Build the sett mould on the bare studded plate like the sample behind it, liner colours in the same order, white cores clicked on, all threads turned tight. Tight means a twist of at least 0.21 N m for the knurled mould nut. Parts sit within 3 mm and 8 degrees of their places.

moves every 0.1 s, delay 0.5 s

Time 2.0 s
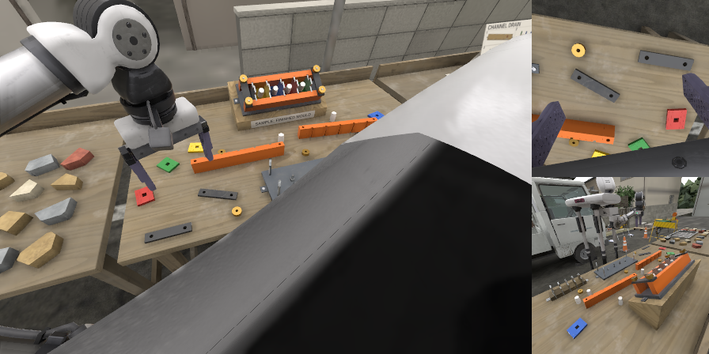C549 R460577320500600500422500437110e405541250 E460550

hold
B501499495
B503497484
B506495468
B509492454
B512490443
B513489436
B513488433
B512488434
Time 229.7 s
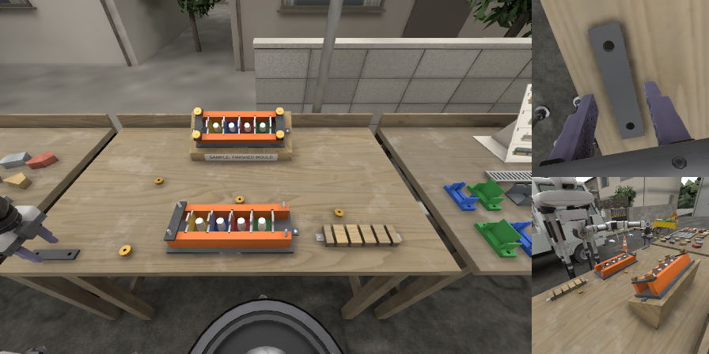C544 R350638318500600500502500600044e409578249 E500545

hold
hold
hold
hold
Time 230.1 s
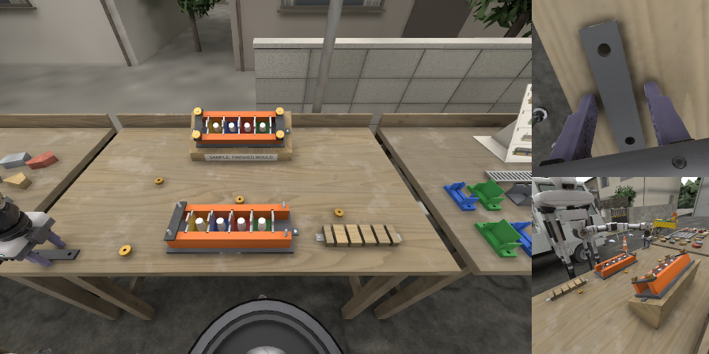C544 R351642318500600500501500600044e409580249 E500545

hold
hold
hold
R504488500499501500500
R511476500499504500500
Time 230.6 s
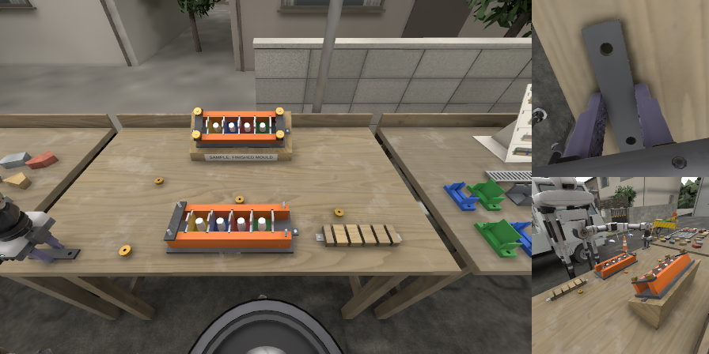C544 R351642318500600500502500600027e409581249 E500545

R527473503500508500500
R542478505501512500500
R550482506501514500500
R552483506500514499500e503495479
R553483506500514499500
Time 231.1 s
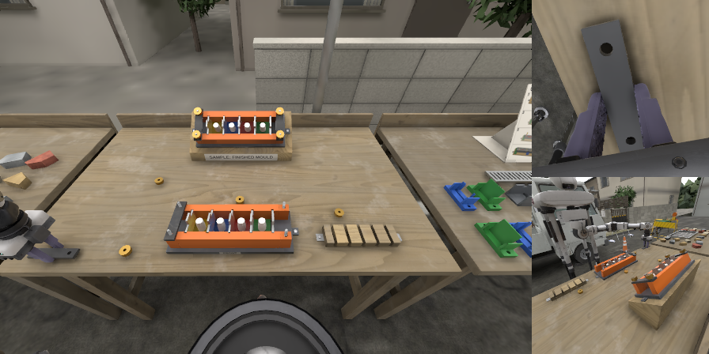C544 R353637318500600499504501600027e410578247 E500545

R553483506500514499500
R553483506500514499500
R553483506500514500500
R553483507500515500500
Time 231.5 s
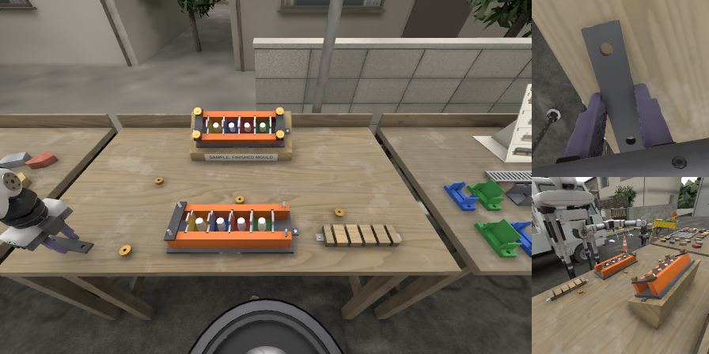C544 R373629320499600500523500597027e410573237 E500545

R553483507500515499500
R553485506500514499500
R553486506500514499500
R555490507500514499500e498499512
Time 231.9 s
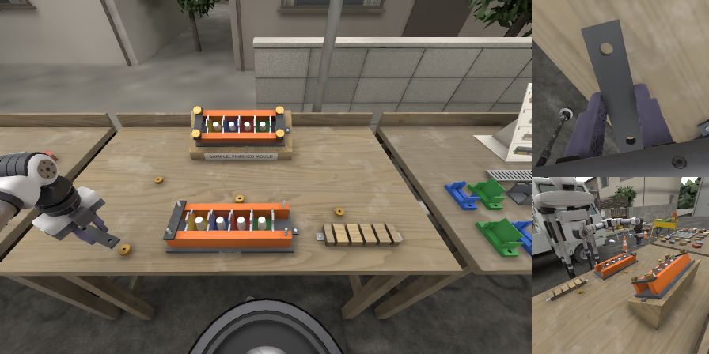C544 R396622322499600500543500590027e411569232 E500545

R555495507500514500500e498499517
R555499507500515500500e498497519
R555499507500515499500e498498523
R555499506500514499500
